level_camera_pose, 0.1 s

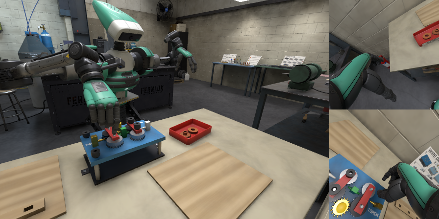R -152 223 416, -1 100 0, 65 1 -76, 17, tips 15 24 125, 16 69 125, 7 44 74, -10 40 66, -21 40 59. L 130 131 1027, 1 100 0, -84 1 54, 96, tips 15 12 123, 21 -106 124, 4 -106 125, -13 -107 122, -28 -104 102. Base. Camera 383, 1 36 93, 100 -3 0
R462556354499600500565501424017t500500500i500500500m500500500r500500500l500500500 L532533507501600500416501554096t500500500i500500500m500500500r500500500l500500500 B500500500

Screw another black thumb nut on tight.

R458556349500600500591500459017i500499500r500499500l500500501 L533533507501600500416501554096
